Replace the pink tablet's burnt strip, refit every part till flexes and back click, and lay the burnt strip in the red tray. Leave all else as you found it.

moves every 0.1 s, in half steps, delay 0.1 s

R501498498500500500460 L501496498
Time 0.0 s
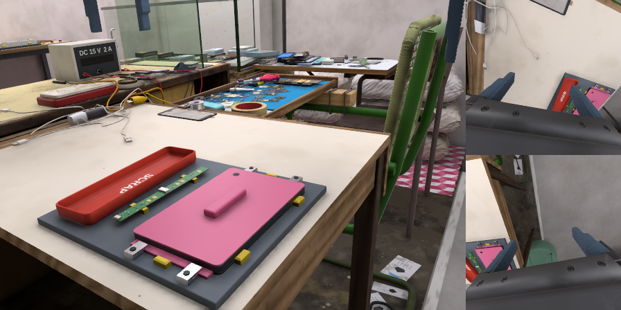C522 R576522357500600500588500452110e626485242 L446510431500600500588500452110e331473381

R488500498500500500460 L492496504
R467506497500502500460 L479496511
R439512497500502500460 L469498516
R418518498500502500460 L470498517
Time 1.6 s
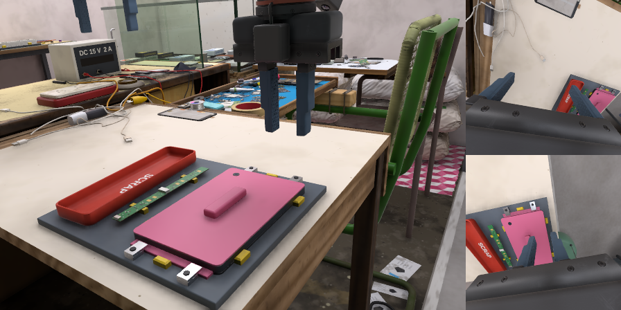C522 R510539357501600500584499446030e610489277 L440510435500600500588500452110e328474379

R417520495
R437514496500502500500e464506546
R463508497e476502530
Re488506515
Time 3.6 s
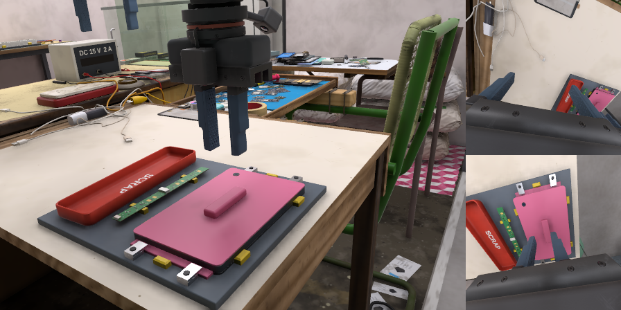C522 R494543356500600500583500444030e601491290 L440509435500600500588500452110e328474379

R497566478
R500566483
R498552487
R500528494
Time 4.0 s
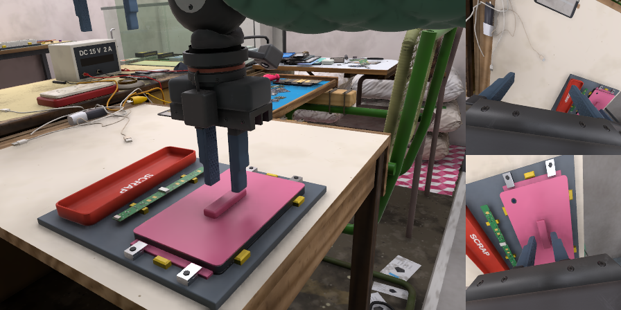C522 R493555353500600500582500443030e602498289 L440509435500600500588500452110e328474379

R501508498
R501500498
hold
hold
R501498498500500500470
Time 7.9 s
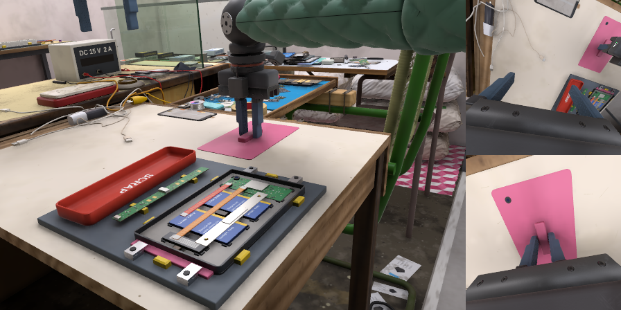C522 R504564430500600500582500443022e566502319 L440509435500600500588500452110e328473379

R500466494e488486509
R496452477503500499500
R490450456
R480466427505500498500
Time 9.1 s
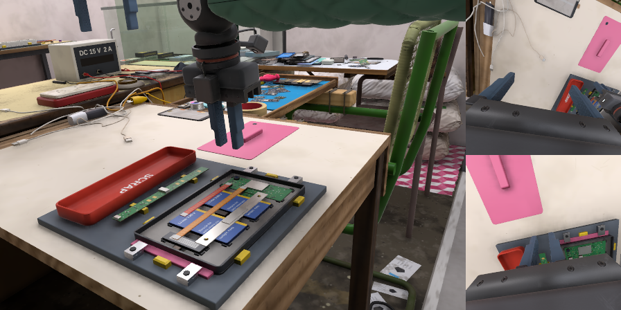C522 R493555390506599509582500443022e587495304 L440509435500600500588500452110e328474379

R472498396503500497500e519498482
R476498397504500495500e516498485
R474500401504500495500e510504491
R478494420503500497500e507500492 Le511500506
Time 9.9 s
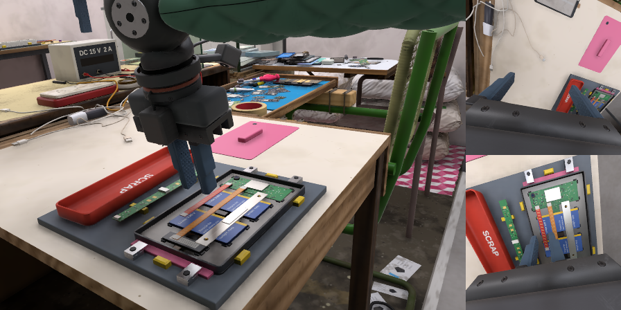C522 R485555356511598516582500443022e594492297 L440510435500600500588500452110e328474379

hold
R501498498
hold
hold
R501514498500500500494
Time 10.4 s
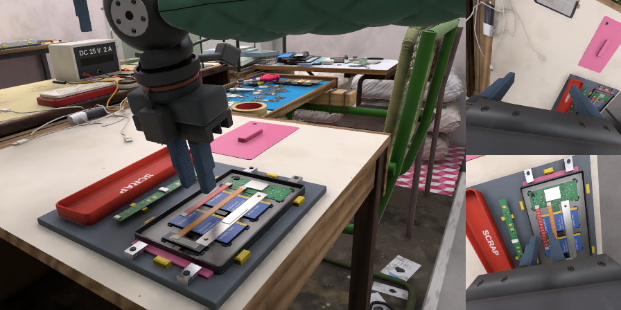C522 R485555356511598515582500443022e594492298 L440510435500600500588500452110e328473379

R501528498
R501532498
R501518498
hold
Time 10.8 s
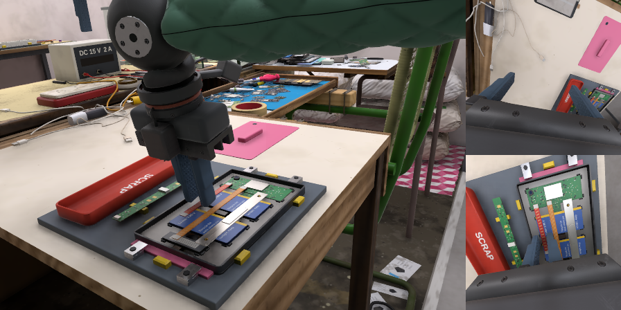C522 R485560357511598515582500443016e594495298 L440510435500600500588500452110e328473379

R501500496
hold
R501498498
hold
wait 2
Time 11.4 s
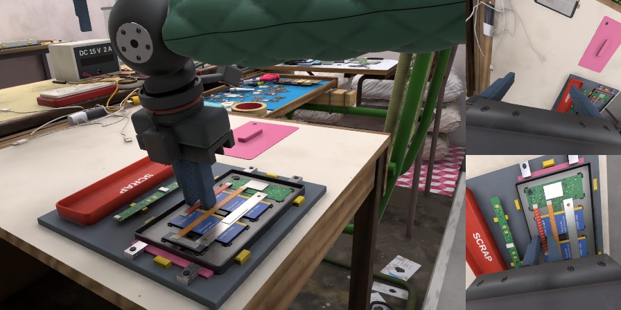C522 R485561356511598515582500443016e594496298 L440509435500600500588500452110e328473379

R498498499
hold
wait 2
R501498496500500500484
hold
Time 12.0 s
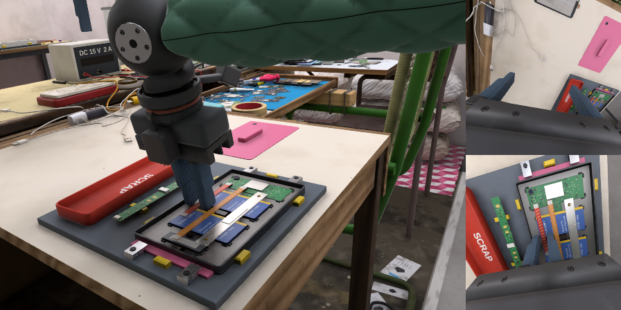C522 R485561357511598515582500443016e594496298 L440509435500600500588500452110e328473379

R501498498
hold
R501492498
R501482498
R505470515
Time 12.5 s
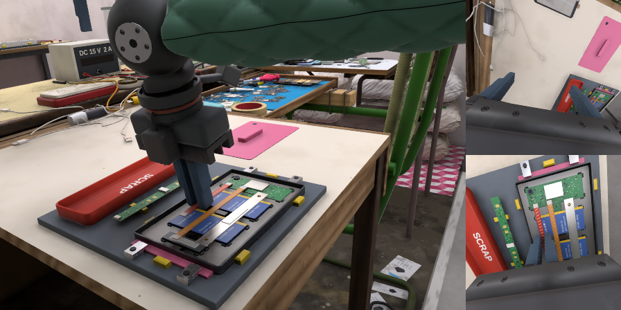C522 R485561356511598515582499443008e594496298 L440509435500600500588500452110e328473379

R515466542
R523472570
R531486590
R536494605e483504517
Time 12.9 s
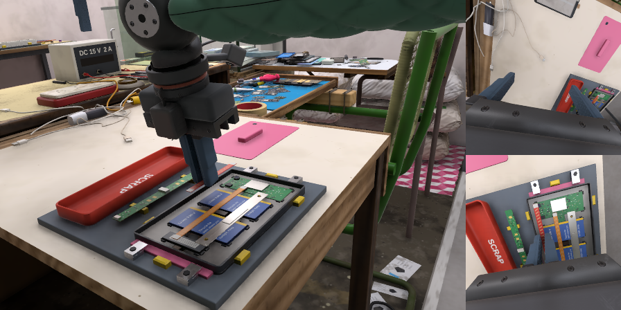C522 R487555365511598515582499443008e593493299 L440509435500600500588500452110e328473379

R538498607e480502520
R536496607
R536500607
R532518593
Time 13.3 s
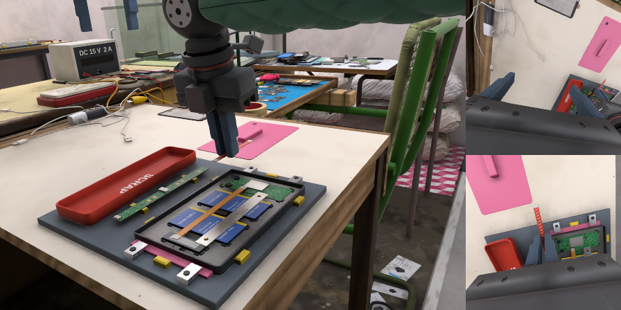C522 R494555387511598514582499443008e589493302 L440509435500600500588500452110e328473379

R523542566e475528523
R513552535
R504538512
R500518500
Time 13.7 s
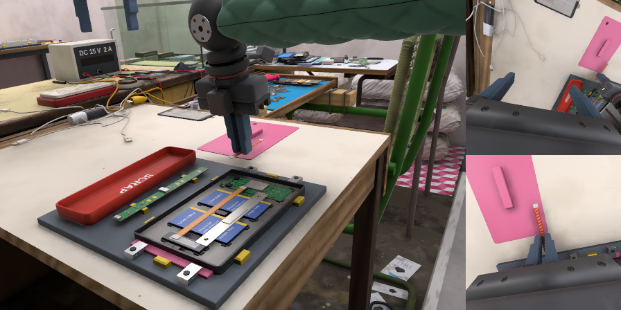C522 R499562401511598515582499443008e585497306 L440510435500600500588500452110e328474379

hold
hold
hold
R501498498500500500510
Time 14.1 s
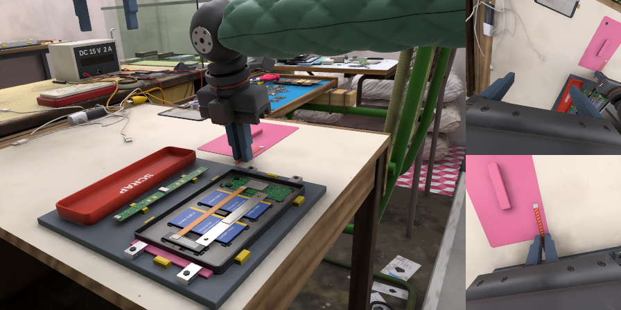C522 R499565402511598515582500443008e585498306 L440509435500600500588500452110e328474379

R501498498502500501508
hold
hold
hold
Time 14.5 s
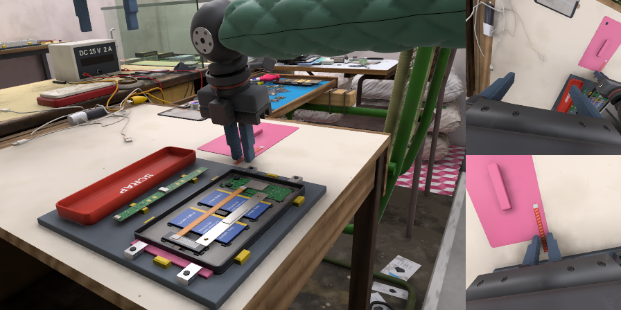C522 R500565402511598516582500443016e585498306 L440509435500600500588500452110e328474379

R499488497
R499476496
R495456483
R491444467
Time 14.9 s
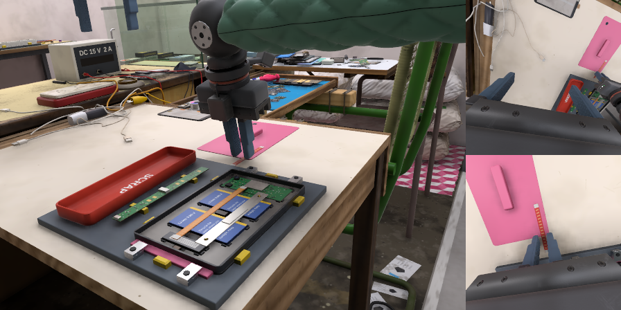C522 R499562401511598516582500443016e585497306 L440510435500600500588500452110e328474379

R484454439e512484490
R476476415e516490485
R472492401e519496482
R471500398498500499500
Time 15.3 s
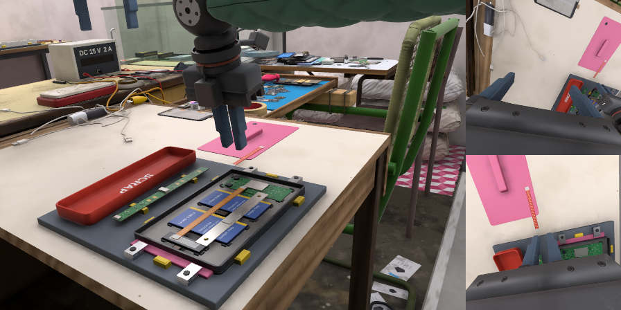C522 R495555388511598516582500443016e589492303 L440509435500600500588500452110e328472379

R472494401
R472498396
R471498398e510506489
R471498398e513504488
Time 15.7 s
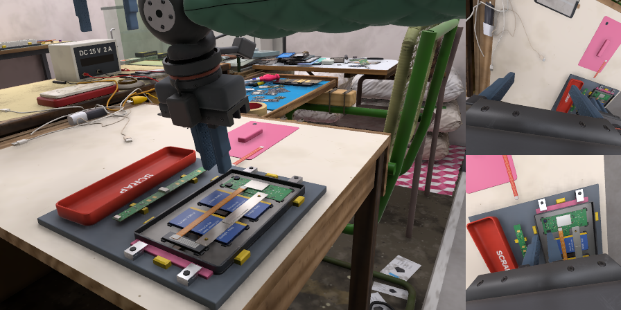C522 R490555367511598516582500443016e593493298 L440509435500600500588500452110e328473379

R471498398e507506492 Le511502506
R472504402e506514496
R474510418e504514501 Le509494505
R482530438e499526502
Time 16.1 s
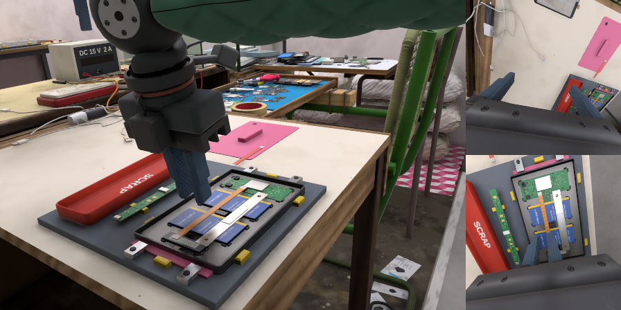C522 R484555348511598516582500443016e595493296 L440509435500600500588500452110e328472379

R491532465
R498516489
R501510496
hold
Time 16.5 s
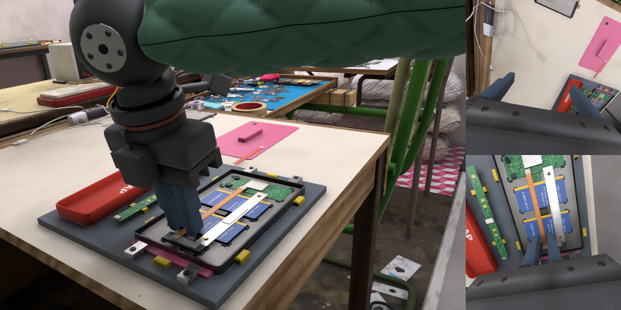C522 R482561342511598515582500443016e595496296 L440510435500600500588500452110e328473379

R501498498
hold
R501498498500500500484
hold
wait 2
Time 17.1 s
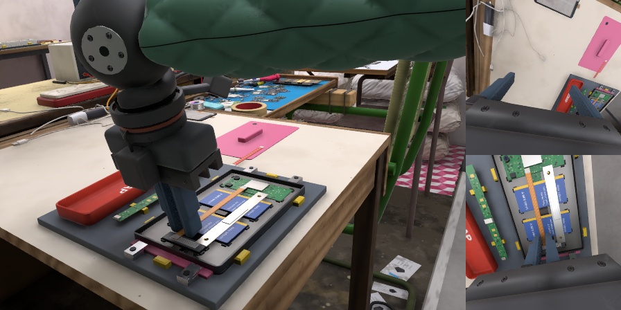C522 R482561342511598515582500443008e595496296 L440509435500600500588500452110e328473379

R501496498
R501488498
R501476503
R504468523
R509468550
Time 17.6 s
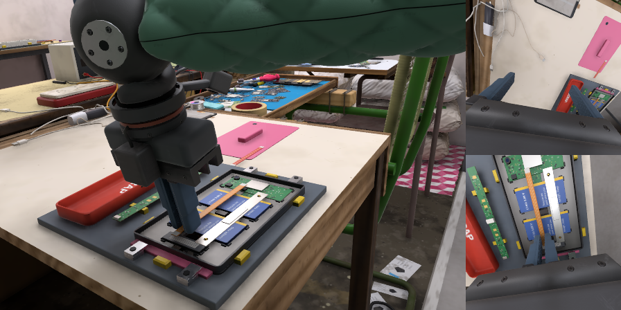C522 R482559342511598515582500443008e595495296 L440510435500600500588500452110e328473379

R514480578e492492510
R519490594e486496516
R519496600e481504523 Le509502505
R519494605e479504522
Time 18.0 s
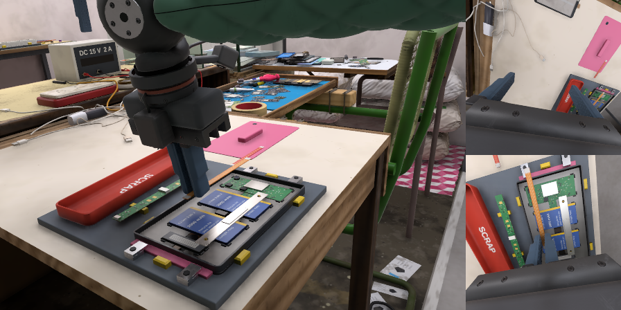C522 R485555357511598515582499443008e594493298 L440510435500600500588500452110e328474379

R518500602e473512526
R520494603e471506528 Le511504506
R519498600e465506532
R520500603e462512533
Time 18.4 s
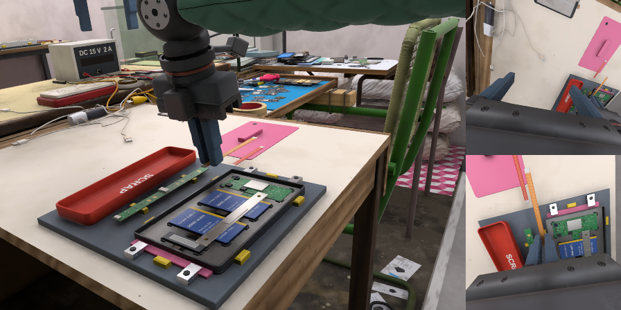C522 R488555379511598515582499443008e589492303 L440509435500600500588500452110e328472379

R518498602e460508534
R519508599
R515528571
R508550541
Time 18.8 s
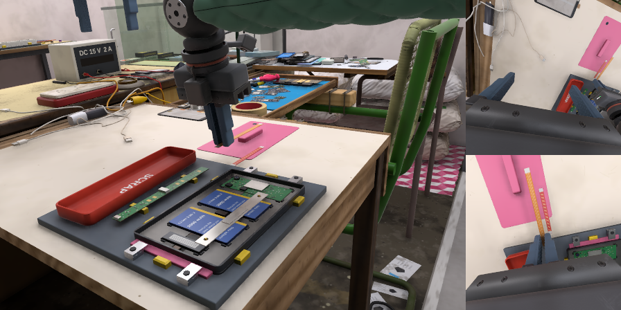C522 R492556400511598515582499443008e582493309 L440510435500600500588500452110e328474379

R505544517
R501526503
R501510498
hold
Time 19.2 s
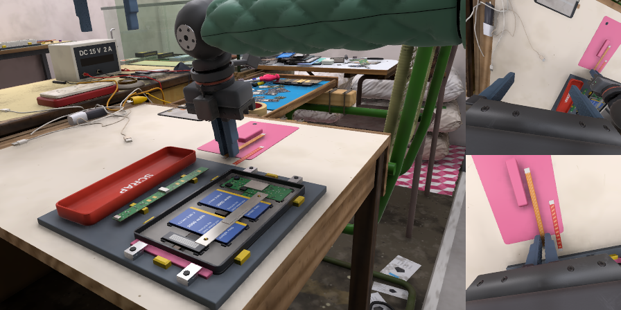C522 R494564406511598515582499443008e579499311 L440509435500600500588500452110e328474379

hold
hold
R501498498500500500515
hold
hold
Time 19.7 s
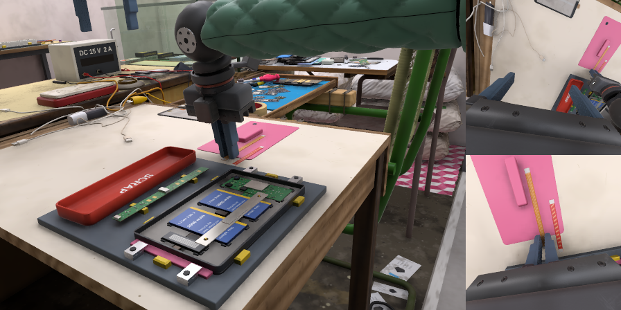C522 R494565406511598515582499443008e579499311 L440509435500600500588500452110e328474379

hold
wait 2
R499494497
R499484497
R500464489
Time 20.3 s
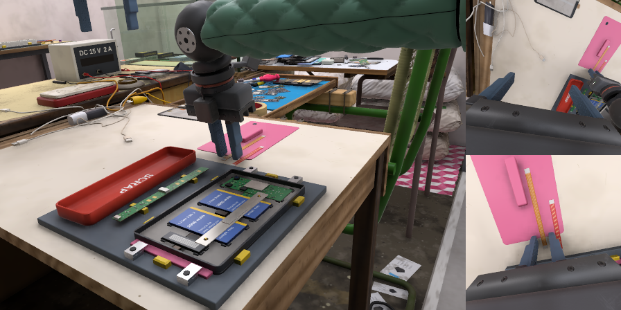C522 R493564406511598515582499443023e579499311 L440510435500600500588500452110e328474379

R499444472
R497446444
R494466413e530488475
R493488391e540494466
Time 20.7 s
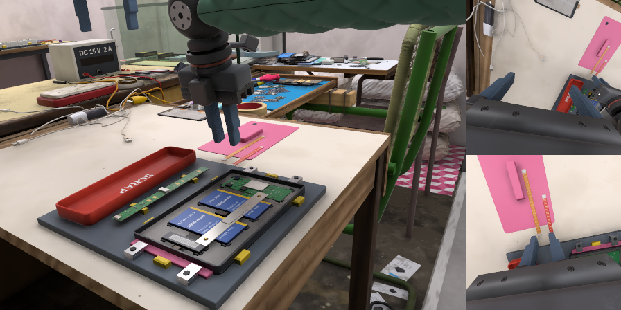C522 R493555398511598516582500443023e582495308 L440509435500600500588500452110e328474379

R493496385
R491498384
R490498386
R491500384e536506466
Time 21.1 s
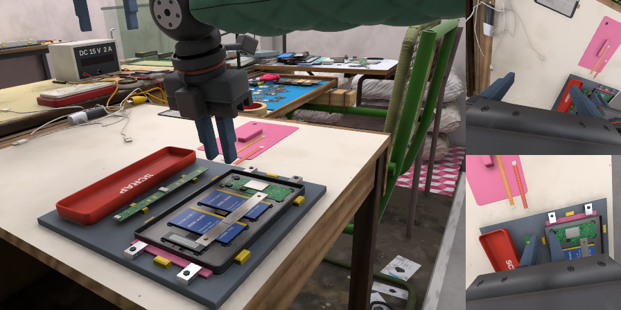C522 R491554375511598516582500443023e591493301 L440509435500600500588500452110e328474379

R492500387e528502470
R491498384e528502470 Le511502506
R493500385e528510470
R493502397e522510476 Le509494505
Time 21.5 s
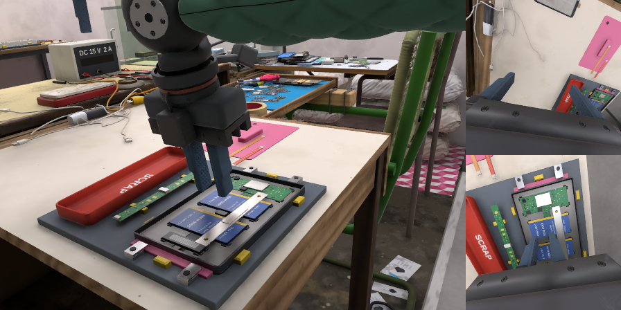C522 R490555352511598516582500443023e598494293 L440509435500600500588500452110e328475379

R494524417e516528485
R495528445e507524492
R497530473e503522497
R501516492
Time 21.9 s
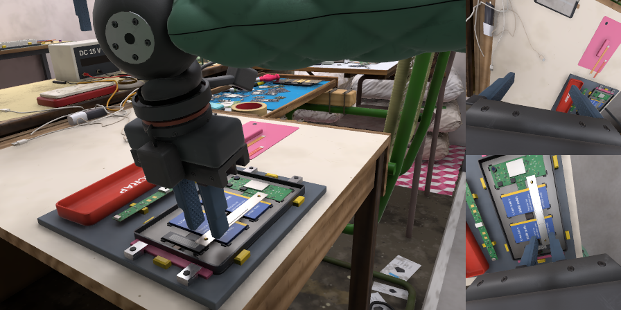C522 R489559337511598516582500443023e601496290 L440510435500600500588500452110e328473379

R501502498
hold
hold
hold
R501498498500500500477
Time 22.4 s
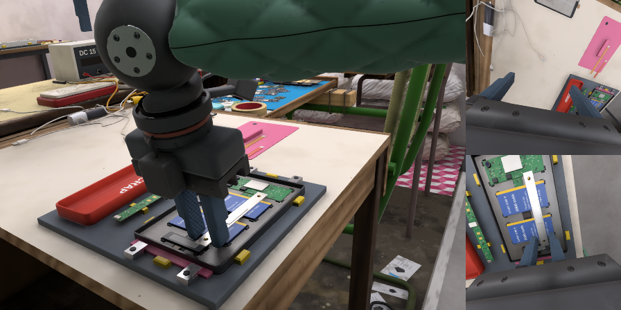C522 R489561337511598515582499443023e601497289 L440509435500600500588500452110e328473379

hold
hold
hold
R501494498
R501484498
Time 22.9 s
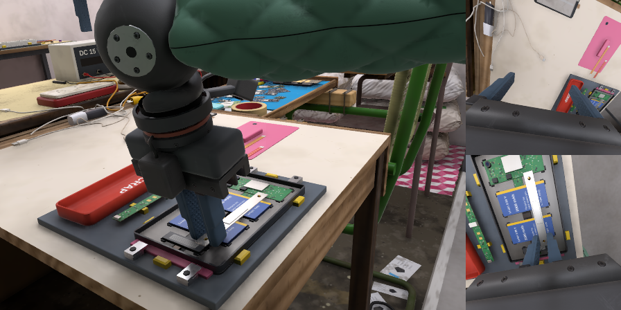C522 R489561337511598515582499443015e601497289 L440509435500600500588500452110e328473379

R498474510
R498466535
R496472563
R494484587
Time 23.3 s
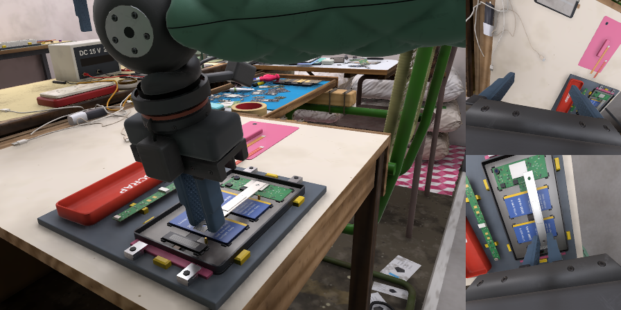C522 R488557340511598515582499443015e600495291 L440509435500600500588500452110e328473379

R493494600502500501500
R493498602e462502539
R494496604
R491496605
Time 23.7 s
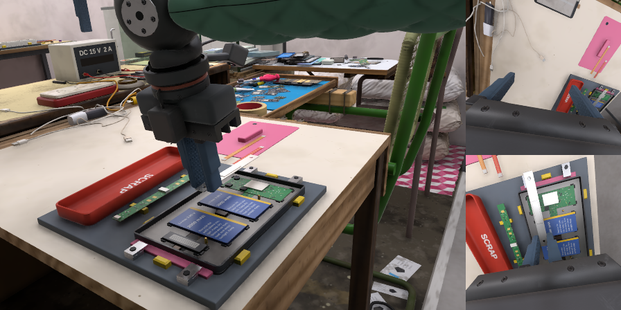C522 R487555360511598515582499443015e594494297 L440510435500600500588500452110e328473379

R493496602
R492498604e449506545
R495498602e448504545 Le509506505
R495496602e446506544
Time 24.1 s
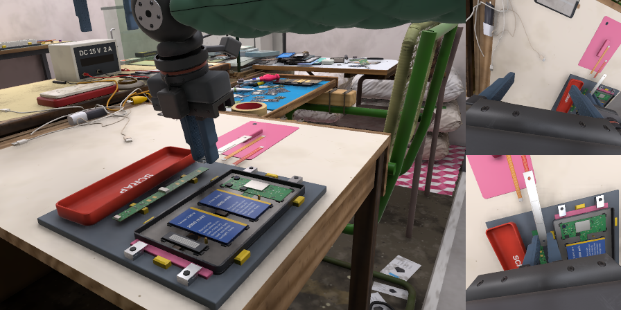C522 R485555382511598515582499443015e585494306 L440510435500600500588500452110e328473379

R495500602e444512543
R491500605
R493518589
R496540563
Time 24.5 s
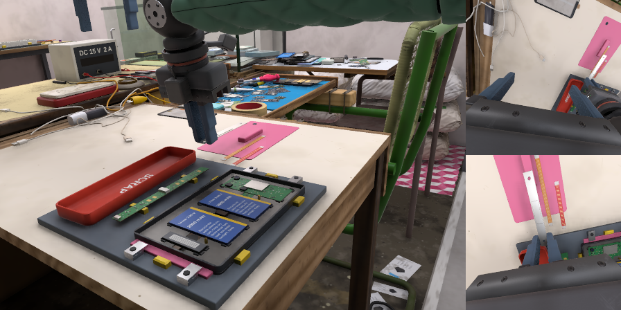C522 R484555404511598515582499443015e574494314 L440509435500600500588500452110e328473379

R501550532
R500536511
R500518500
hold
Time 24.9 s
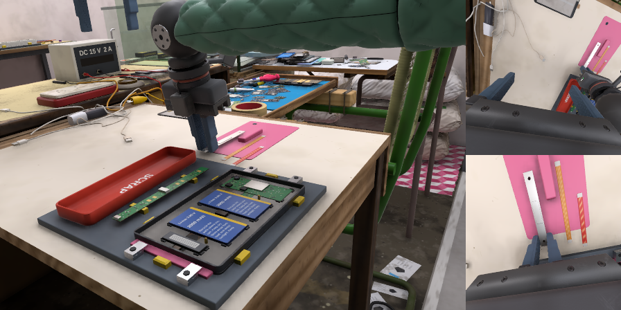C522 R483564413511598515582500443015e569500318 L440510435500600500588500452110e328473379

hold
hold
hold
R501500498500500500540
R501500498500500500540
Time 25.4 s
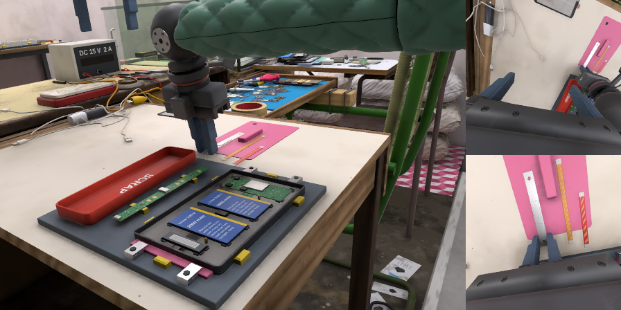C522 R483565413511598516582500443015e569500318 L440509435500600500588500452110e328473379

R501500498500500500540
R501500498500500500535
hold
hold
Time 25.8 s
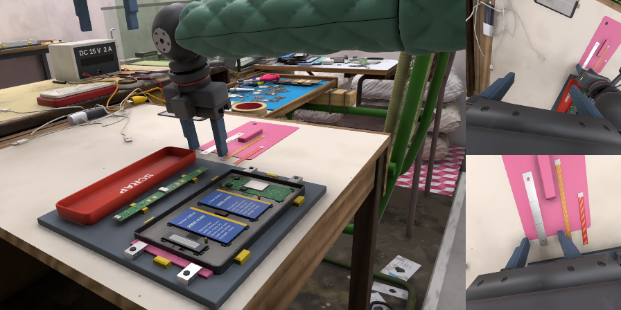C522 R483565413511598516582500443060e569500318 L440509435500600500588500452110e328473379

R499496497
R499486497e492494505
R500468489
R500446477500500500500
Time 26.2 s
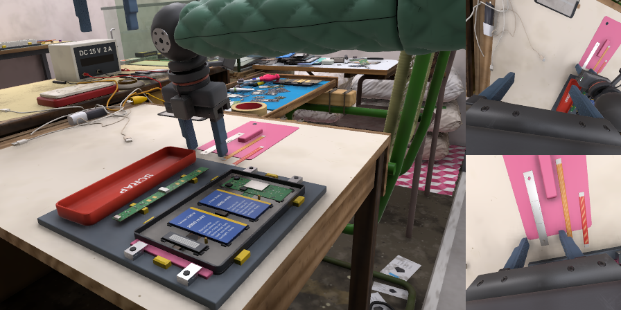C522 R483564413511598516582500443060e569499318 L440510435500600500588500452110e328474379

R501444451497500501500
R500462419495500502500
R499484397494500504500e543506471
R498496389492500505500e544510467 Le509494505
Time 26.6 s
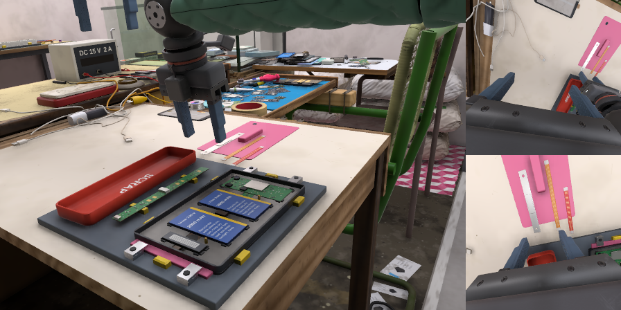C522 R483555404510598514582500443060e574495314 L440509435500600500588500452110e328474379

R497498390492500505500e541510468
R498502389492500505500e539520469
R497498390492502504500e537514469 Le512512509
R498498389492502504500e534512470
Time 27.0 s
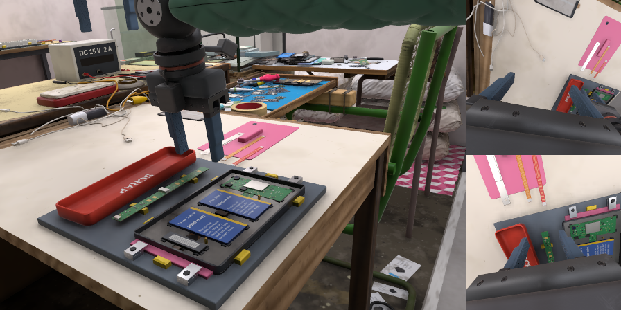C522 R482555381507599510582500443060e584496307 L440510435500600500588500452110e328473379

R496498388492500505500e535512468
R498498389494500506500
R497500390492500505500
R497500390492500504500
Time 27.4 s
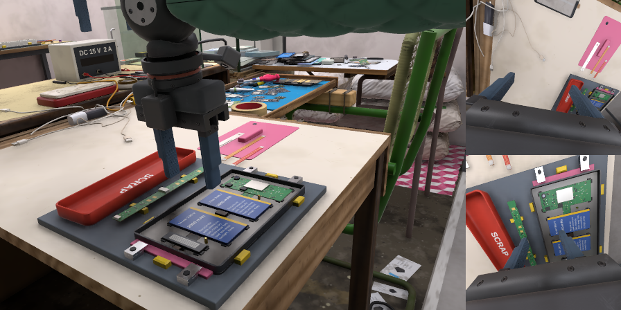C522 R482555359504600506582500443060e593497299 L440509435500600500588500452110e328474379

R496506399492500504500
R498520418494500504500
R498530446
R499528472497500501500
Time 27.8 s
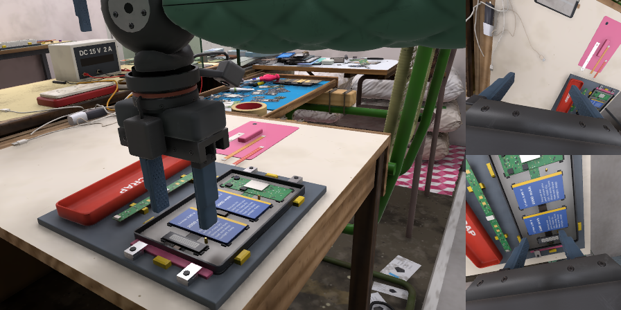C522 R482557339501600501582500443060e598500293 L440509435500600500588500452110e328474379

R501518492
hold
hold
hold
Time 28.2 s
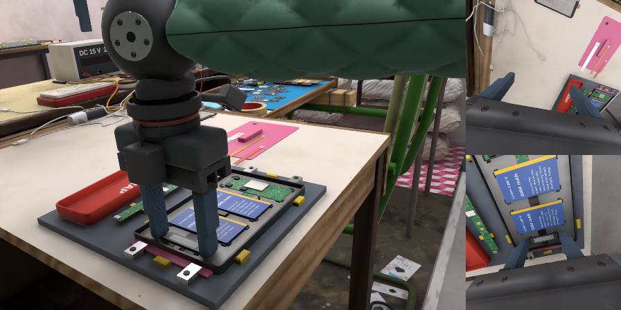C522 R482561336500600500582500443060e599503292 L440510435500600500588500452110e328474379

hold
hold
hold
R501496498500500500487
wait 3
